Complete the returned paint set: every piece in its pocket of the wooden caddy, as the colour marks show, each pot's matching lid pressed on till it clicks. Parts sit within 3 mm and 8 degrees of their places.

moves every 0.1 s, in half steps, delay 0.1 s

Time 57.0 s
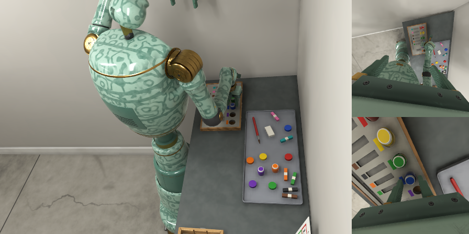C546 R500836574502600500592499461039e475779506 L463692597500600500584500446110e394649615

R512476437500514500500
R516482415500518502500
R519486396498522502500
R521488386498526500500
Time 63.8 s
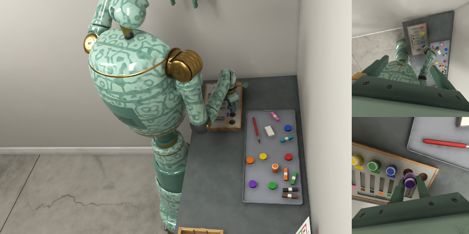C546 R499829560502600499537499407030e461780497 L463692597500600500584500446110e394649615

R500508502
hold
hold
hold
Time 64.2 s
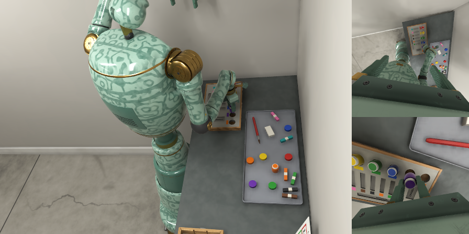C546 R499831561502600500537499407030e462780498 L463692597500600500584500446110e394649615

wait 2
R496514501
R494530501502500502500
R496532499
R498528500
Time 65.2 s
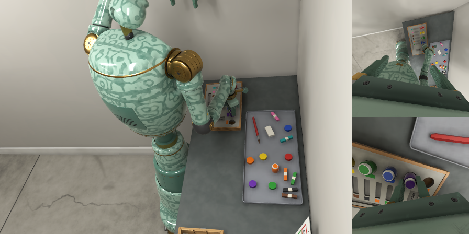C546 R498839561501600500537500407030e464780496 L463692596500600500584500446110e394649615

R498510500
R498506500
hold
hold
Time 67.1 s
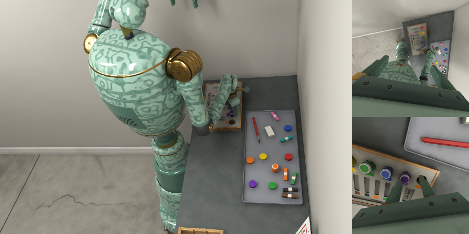C546 R500833556501600501537500407044e463779493 L463692597500600500584500446110e394649615

R541486398
R547488389500502500500
R548492383
R548494383
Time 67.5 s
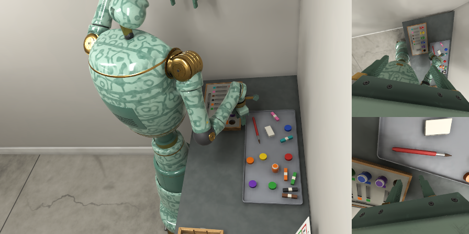C546 R509830535501600501537501407044e465776478 L463692596500600500584500446110e394649615

R548498383
R550500383498502500500
R550500383
R548500383
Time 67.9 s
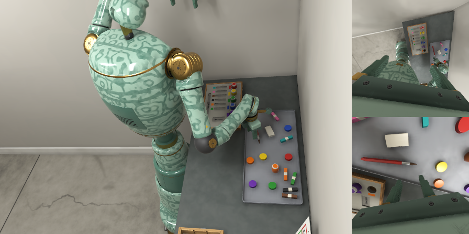C546 R519830510500600501536500407044e467767461 L463692596500600500584500446110e394649615

R548502383
R548506385
R544506394498502500500e505476474
R538506405
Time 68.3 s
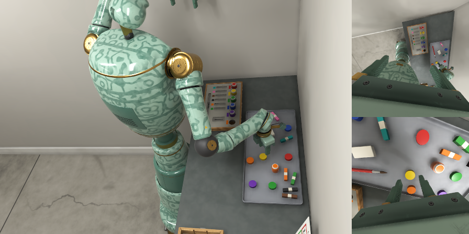C546 R530831486500600500536501407044e469758450 L463692596500600500584500446110e394649615

R531508422
R523508441
R515510464
R508510479
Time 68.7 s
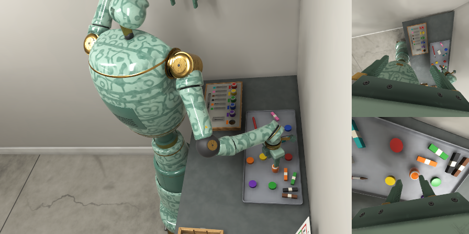C546 R536833471500600500535500406044e471755447 L463691596500600500584500446110e394649615

R504510491
R501508496
hold
R500502502
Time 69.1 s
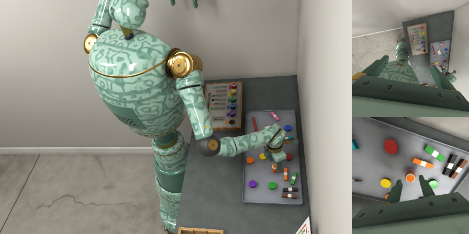C546 R537835469500600500535500406044e471755448 L463692596500600500584500446110e394649615

hold
hold
hold
R500510500
R502520500
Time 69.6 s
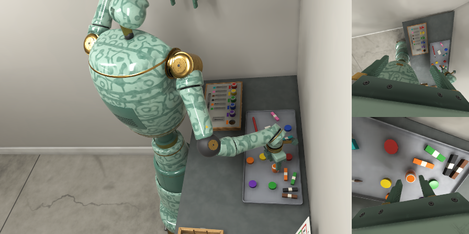C546 R537835469500600500535500406044e471755448 L463692596500600500584500446110e394649615

R500526500
R500526500
R500522500
R500514500
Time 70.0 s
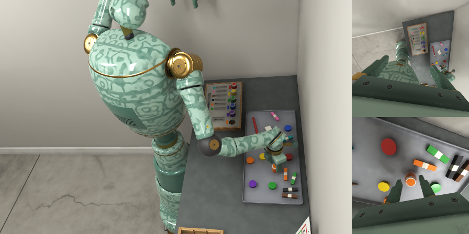C546 R537840470500600500535500406044e472757450 L463692596500600500584500446110e394649615

R500508500
hold
hold
R498498500500500500478
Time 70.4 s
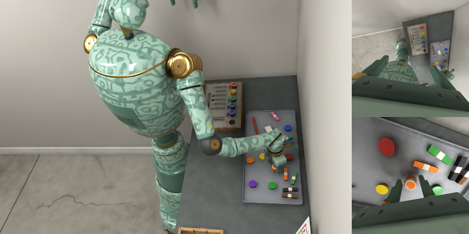C546 R537842469500600500535500406044e473758451 L463692596500600500584500446110e394649615

hold
R500500500
hold
hold
hold
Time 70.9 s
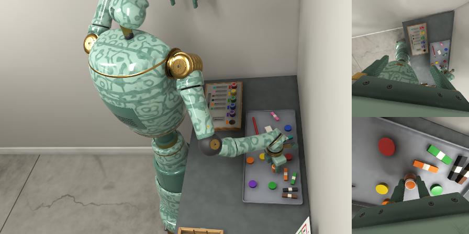C546 R537842469500600500535500406030e473758451 L463691596500600500584500446110e394649615

R500494500
R500488500
R500480500
R497472504
R491456517
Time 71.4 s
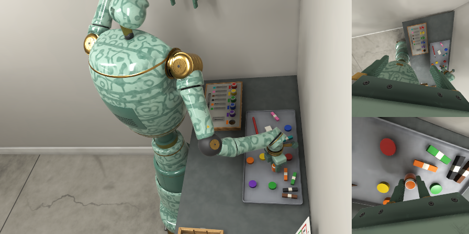C546 R537840469500600500535500406030e472757450 L463692596500600500584500446110e394649615

R481446535e482488486
R469448559e479496494
R458460582
R447472600
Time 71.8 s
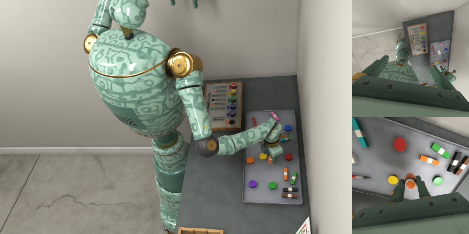C546 R533830476500600500535499406030e469755447 L463691596500600500584500446110e394649615

R443480611502498500500
R440486615e492532531
R439492617e496540544
R439498617e498544553
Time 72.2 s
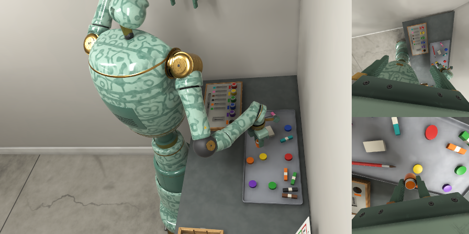C546 R522826498501600500536499407030e467759451 L463692596500600500584500446110e394649615

R440502615e497546560
R440504615500498500500e493548570
R440504615e489546579
R445506608502498500500
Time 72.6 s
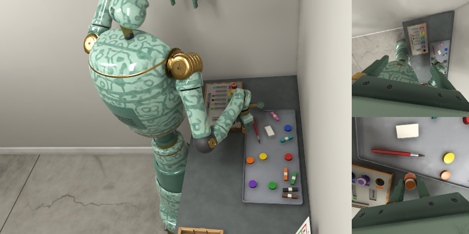C546 R509826523501600499536499407030e466769464 L463692596500600500584500446110e394649615

R452508595
R460508574
R469506555
R481508535
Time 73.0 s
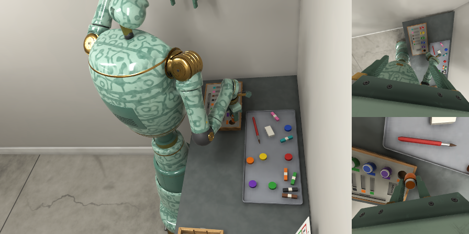C546 R499827543501600500537499407030e463776479 L463692597500600500584500446110e394649615

R490510521
R494510509
R497508504
hold
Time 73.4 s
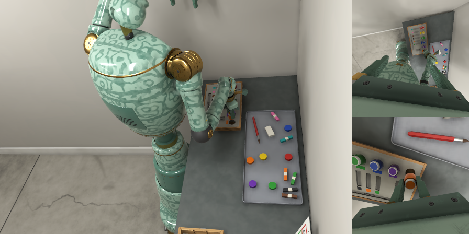C546 R496829548501600500537500407030e462777483 L463692596500600500584500446110e394649615

R500502498
hold
hold
hold
R500516498498498502500
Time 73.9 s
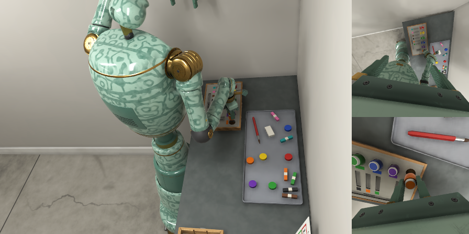C546 R496830548501600500537500407030e462777483 L463692596500600500584500446110e394649615

R500532498
R500534500
R500528500
R498524500
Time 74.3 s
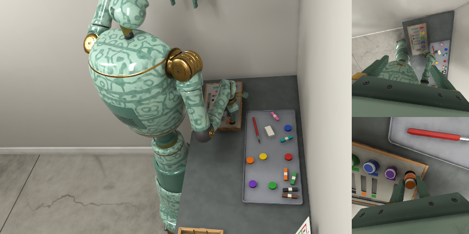C546 R496835548500600499538499407030e464777483 L463692597500600500584500446110e394649615

R498520500
R500516500
R500514500
R500510498
